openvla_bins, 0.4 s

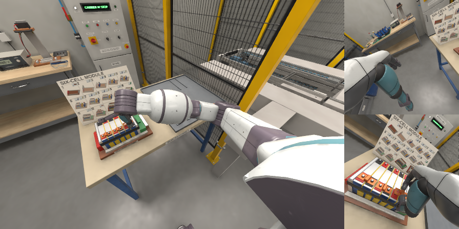R -242 45 637, 0 68 74, -51 -63 58, 8, tips 24 37 133, 27 75 135, 9 55 78. L -626 205 202, 0 69 72, 74 48 -46, 119, tips 21 14 152, 30 -130 154, 6 -130 154. Base. Head -28 46. Camera 617, 0 -70 -72

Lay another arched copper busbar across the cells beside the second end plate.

128 137 137 130 133 130 0 128 128 128 128 128 128 128 128 128 128 128 128 128 128 128 255 128 128 128 128 128 128 128 128 128 128 128 128 128 128
